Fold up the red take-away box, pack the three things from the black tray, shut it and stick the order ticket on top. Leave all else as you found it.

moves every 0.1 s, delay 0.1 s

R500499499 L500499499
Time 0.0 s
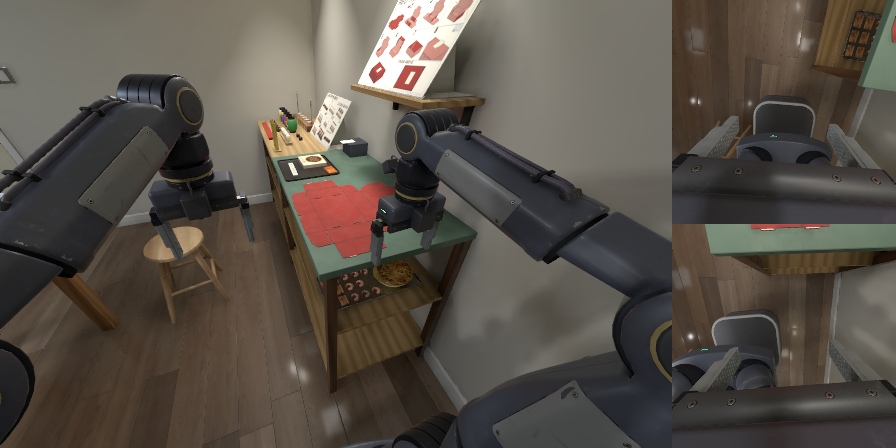C535 R532581340500600499592500540110e566540272 L444571333500600500592500540110e433542262 E477535

E510509
E535531
E567559
E591580
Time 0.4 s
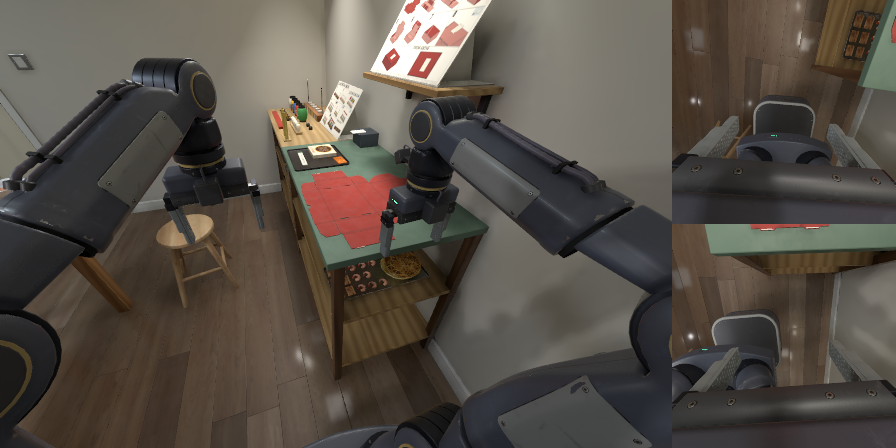C539 R540580338500600499594500533110e569538268 L452569338500600499594500533110e435540267 E481539

E596584
E578568
hold
hold
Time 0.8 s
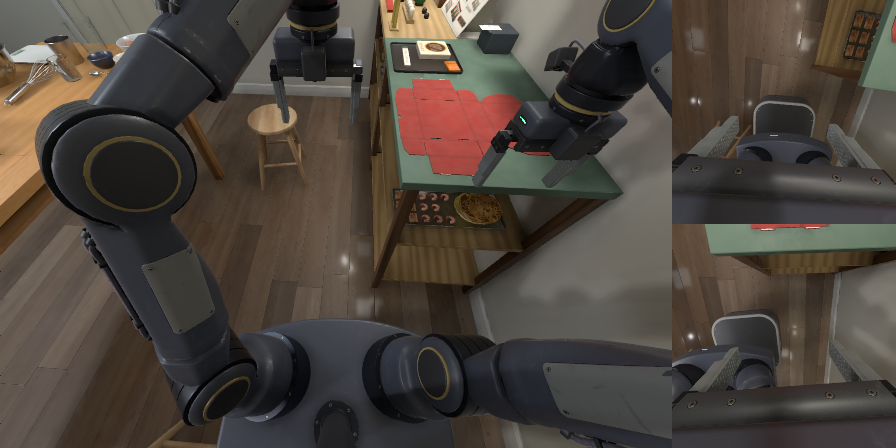C557 R577574320500600499600500497110e579532244 L495563352500600500600500496110e454534293 E502558

L499500499
hold
hold
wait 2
R499499499 L499498499
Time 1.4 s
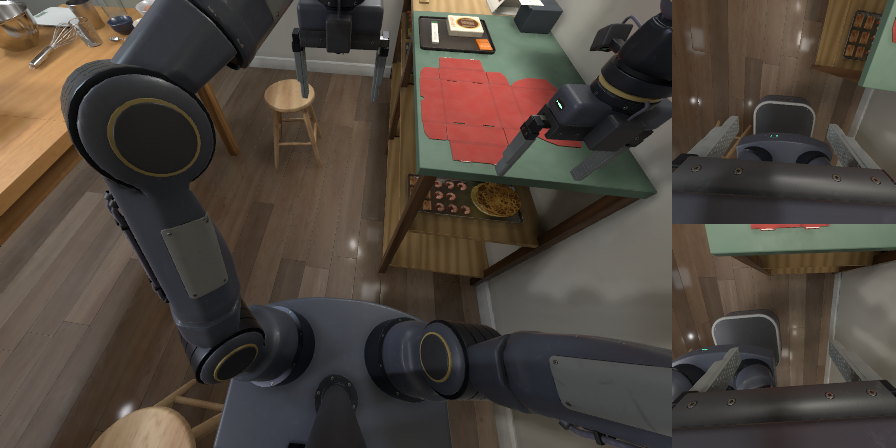C560 R581573317500600499600500492110e579531241 L500563353500600500600500492110e456533295 E505560

R499496499e500496500 L499495499e500496500
R499490499e500491500 L499491499e500491500
R499485499e500486500 L500486499e500486500
R499481499e500482500 L500481499e500482500
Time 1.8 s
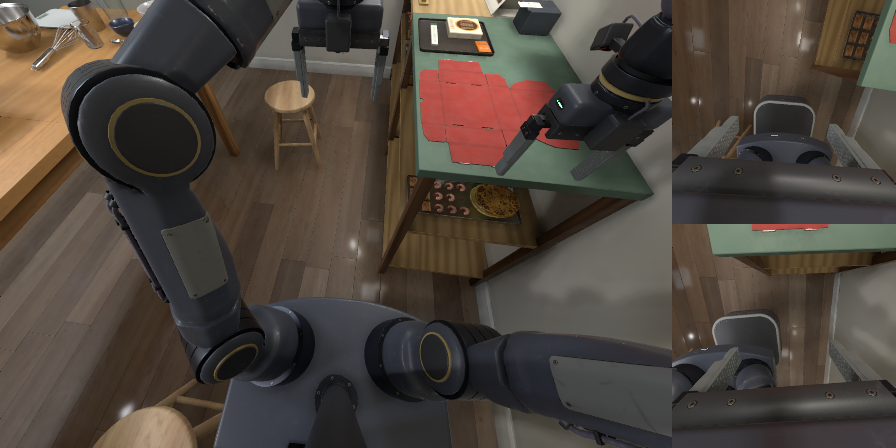C560 R581573317500600499600500492110e579532241 L500562352500600500600500492110e456534295 E505560

R499477499e500479501 L499476499e501479501
R500472499e500478502 L499473499e502479501
R500474499e500479502 L499474499e502480501
R499478499e500480501 L500477499e501480501
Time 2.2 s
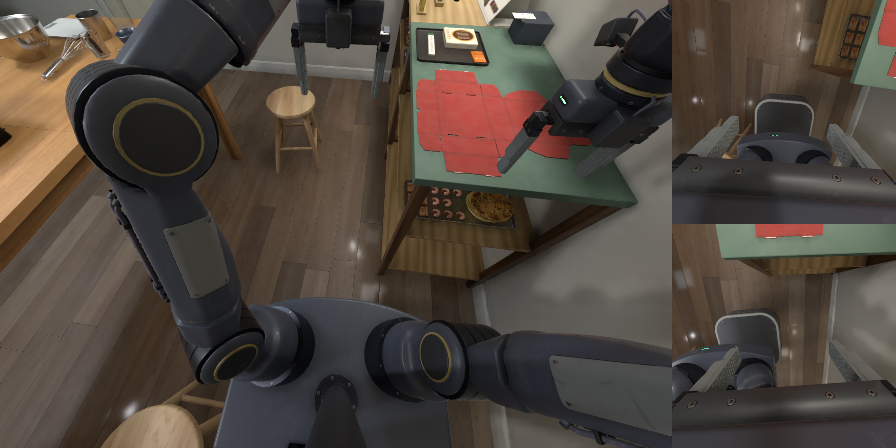C560 R581571317500600500600500492110e579532241 L500561352500600500600500492110e457535296 E505560

R499478499e500479500 L499478499e500479500
R499480499e500479500 L499481499e499479500
R499479499e500479500 L499479499e499478500
R499478499e500479500 L499478499e500479500
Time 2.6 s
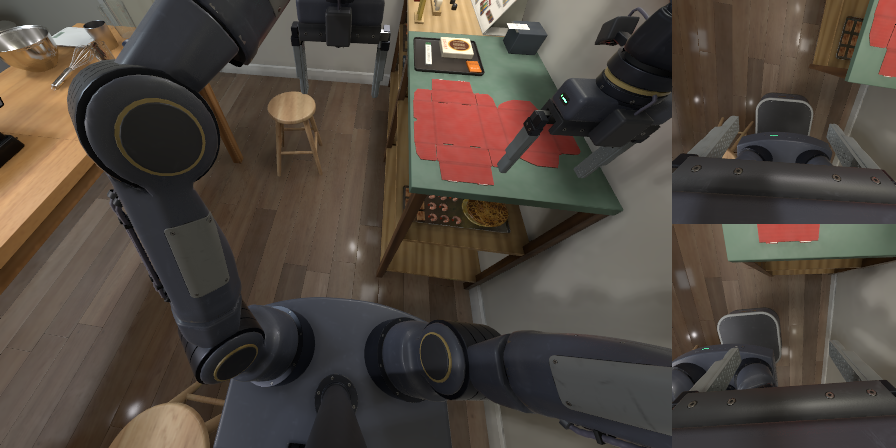C560 R581572317500600499600500492110e579532241 L500561352500600500600500492110e457535296 E505560

R500478499e500479500 L499478499e500479500
R499479499e500479501 L500479499e500480500
R499479499e500478500 L499479499e500478500
R499478499e500478500 L499479499e500478500
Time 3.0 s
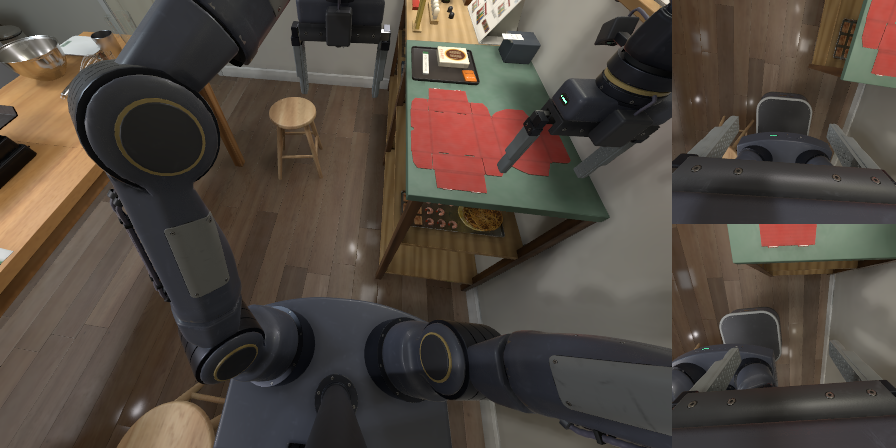C560 R581571317500600499600500492110e579533241 L500561352500600500600500492110e457535296 E505560

R499478499e500479500 L499479499e500479500
R499478499e500479500 L499478499e500479501
R499479499e500479500 L499479499e500479500
R500478499e500479500 L499478499e500479500
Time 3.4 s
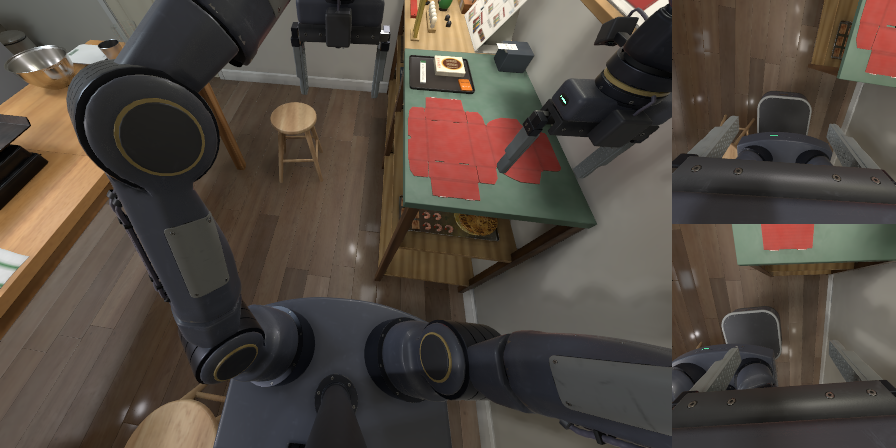C560 R581572317500600499600500492110e579532241 L500561352500600500600500492110e457535296 E505560

R500477499e500479500 L500477499e500479500
R499478499e500479500 L499478499e500479501
R499479499e500479500 L499480499e500479500
R499479499e500479500 L499479499e500479500
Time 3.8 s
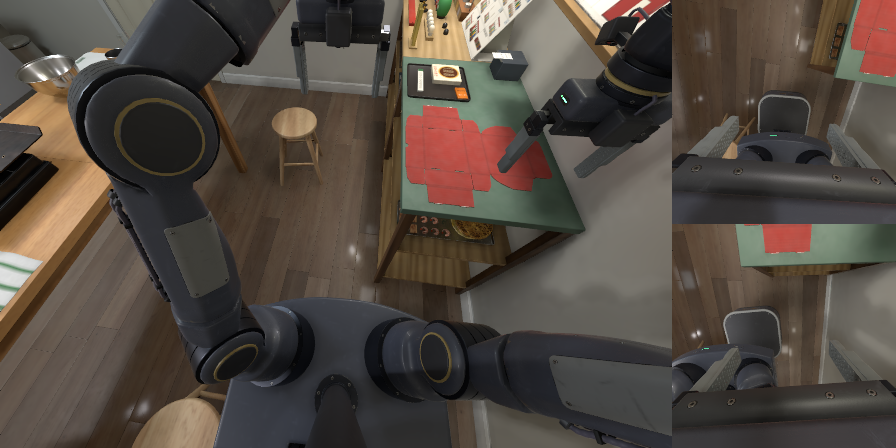C560 R581571317500600499600500492110e579532241 L500561352500600500600500492110e457535296 E505560

R499482499e500479500 L499481499e499479499
R499486499e500480499 L499486499e497479498
R499491499e500487499 L499491499e498486499
R499495499
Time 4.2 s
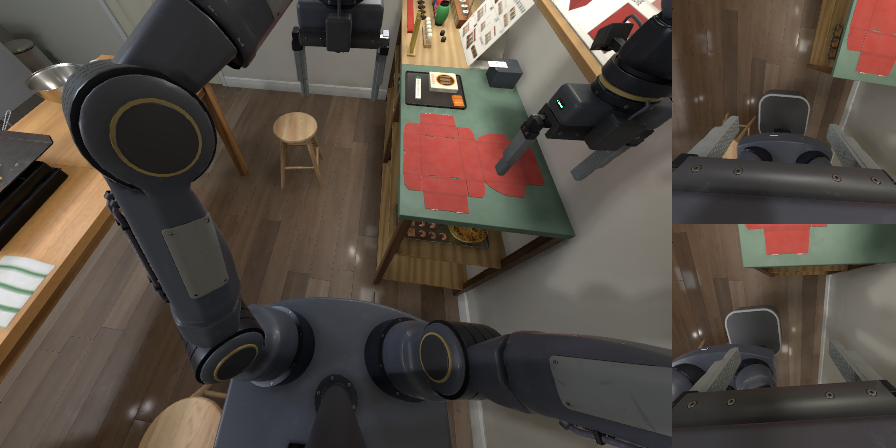C560 R581573317500600499600500492110e579532241 L500563353499600500600500492110e457534295 E505560

hold
hold
hold
B501500500
B510499500
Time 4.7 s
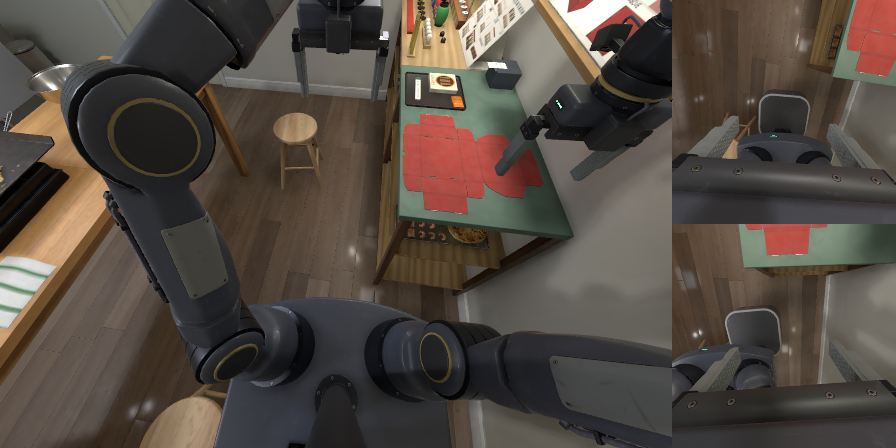C560 R581573317500600499600500492110e579531241 L500563353500600500600500492110e456533295 E505560

B525498500
L500500502 B541497500
B550496500
B554495500
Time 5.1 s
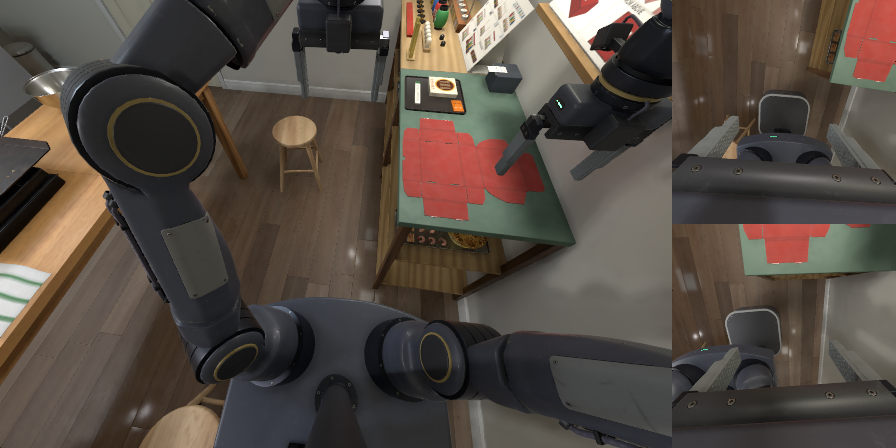C560 R581573318500600500600500492110e579531242 L500562353500600500600500492110e457534296 E505560

B552496500
B541497500
B527498500
B511499499
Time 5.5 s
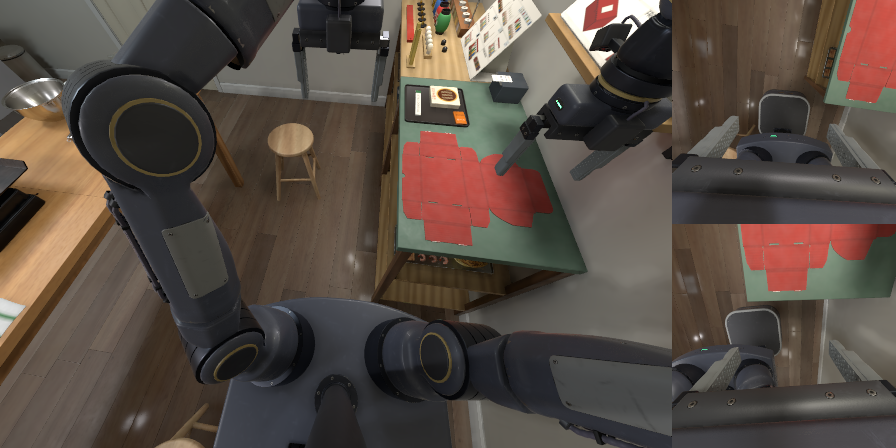C560 R581573317500600499600500492110e579531240 L500563352499600499600501492110e456533294 E505560

B503502496
B503507492
B508512486
B512517480
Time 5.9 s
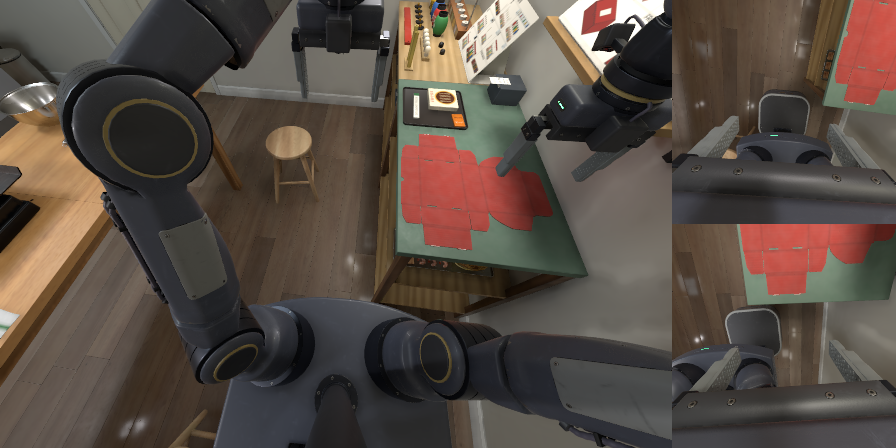C560 R581573317499600500600501492110e579531241 L500562352499600500600501492110e456533296 E505560

B516522474
B518526469
B521530464
B524534459
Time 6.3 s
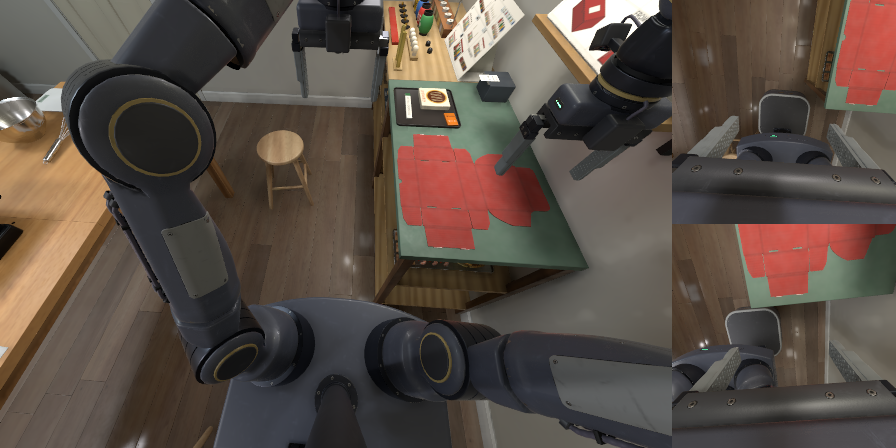C560 R581573317500600499600500492110e579531241 L500562353499600500600500492110e456534295 E505560

B528538454
B530541450
B533545446
B535548442
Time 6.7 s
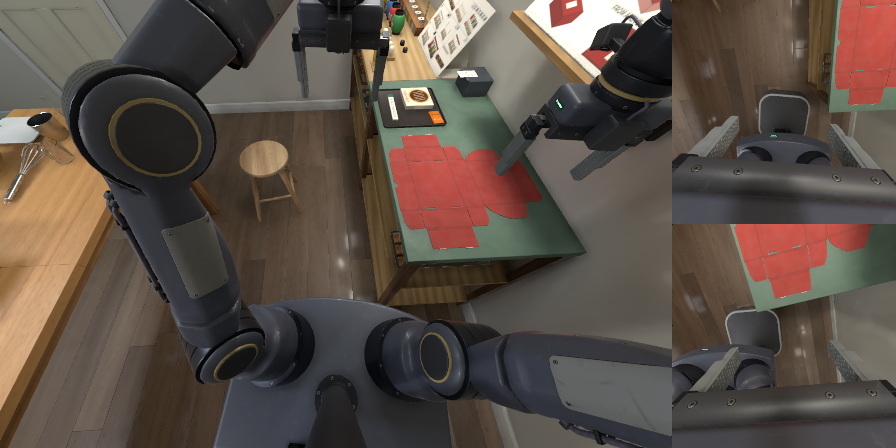C560 R581573317500600500600500492110e579531241 L500562353499600500600501492110e456534295 E505560

B537549439
B539552435
B541554433
B544558429
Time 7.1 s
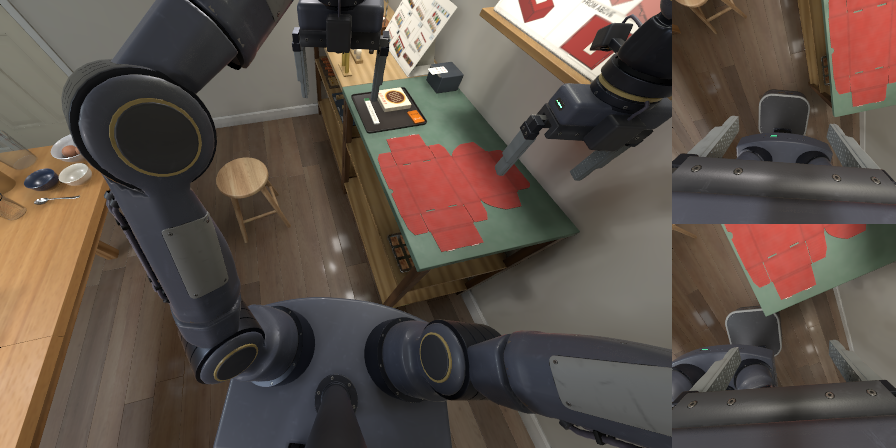C560 R581573317500600499600500492110e579531241 L500562353500600500600500492110e457534295 E505560

B545559428
B545558428
B546560425
B546561424
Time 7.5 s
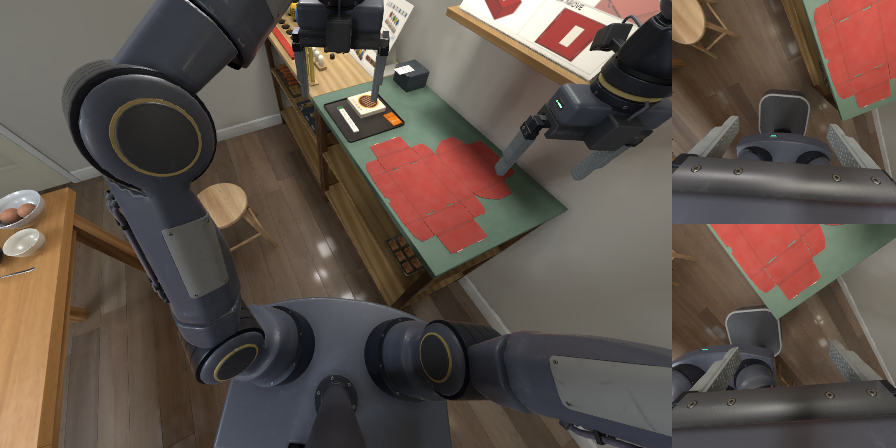C560 R581573317500600499600500492110e580531241 L500562353500600500600500492110e457534295 E505560

B545559426
B547560425
B545559428
B544558429
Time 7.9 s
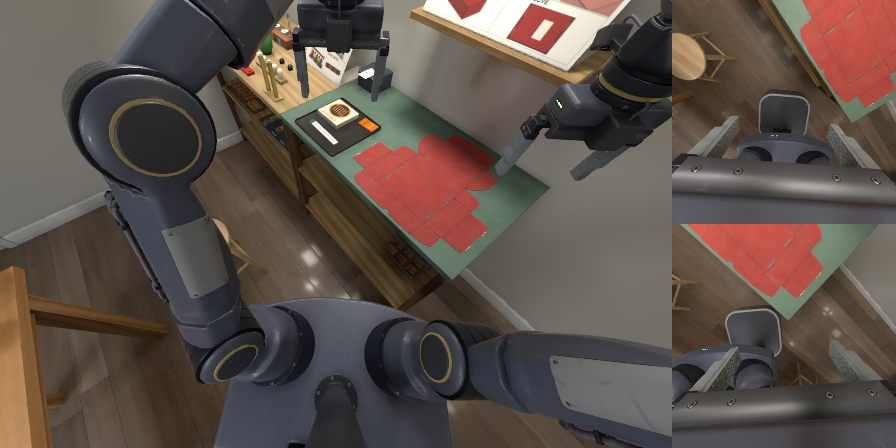C560 R581573317500600500600500492110e579531241 L501562353500600500600500492110e457534296 E505560

B542556431
R501500498 B542555432
B540553434
B538551437
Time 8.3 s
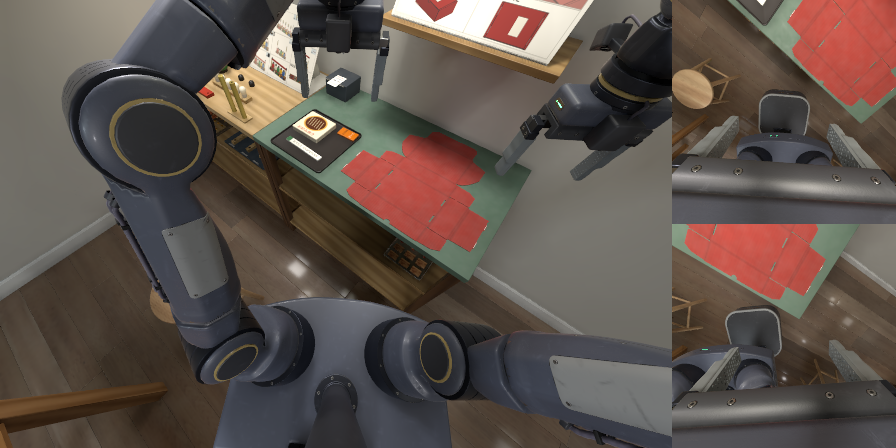C560 R581573317500600500600500492110e579531241 L500562353500600500600500492110e457534295 E505560

B536548441
B533544446
B531541449
B528538454
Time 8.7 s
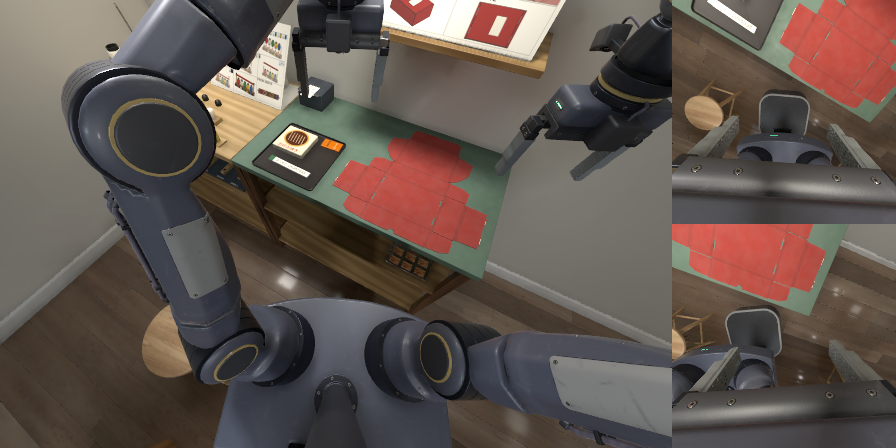C560 R581573317500600499600500492110e580531241 L501562352500600500600500492110e457534295 E505560

B525535458
B521531463
B518526468
B516522473
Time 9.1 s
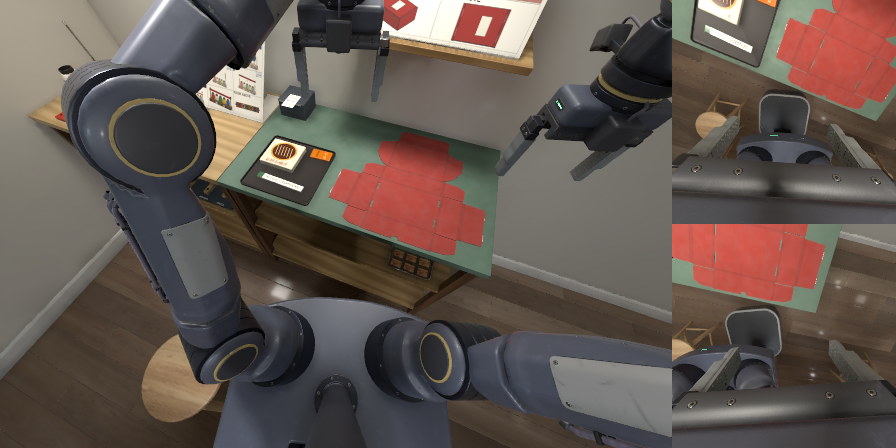C560 R581573317500600499600500492110e580531240 L501562352500600499600500492110e457533295 E505560

B513518479
B509513485
B505508491
B502503496
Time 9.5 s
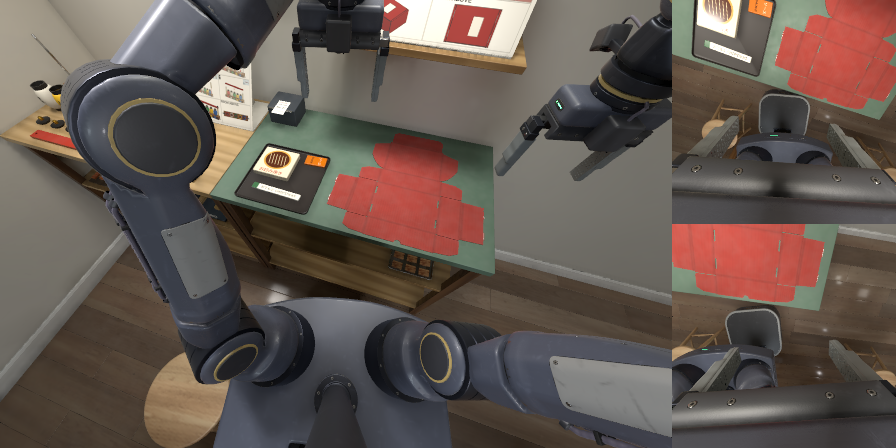C560 R581573317500600499600500492110e580531240 L501562352500600499600500492110e457533295 E505560

hold
hold
hold
hold
